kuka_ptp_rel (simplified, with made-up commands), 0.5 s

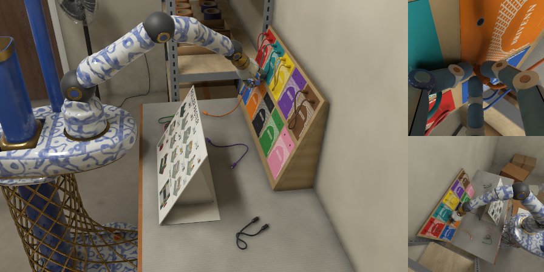R joints 6 51 31 79 -5 18 -152, 726 228 181, 50 43 -75, -85 38 -36, 10, tips 0 -13 146, 12 7 148, -11 5 149. Torso joints 584. Base. Camera 323 -1252 963, 10 81 -57, 99 -13 -1

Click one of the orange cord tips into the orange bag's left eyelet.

PTP_REL {A1 0.03, A2 -0.07, A3 0.02, A4 0.11, A5 0.01, A6 -0.05, A7 0.01}
GRIP(22.3)
SET_thumb({thumb_x 0.0, thumb_y -7.3, thumb_z -0.3})
SET_index({index_x 8.8, index_y 5.0, index_z 0.3})
SET_middle({middle_x -9.8, middle_y 5.5, middle_z 0.2})
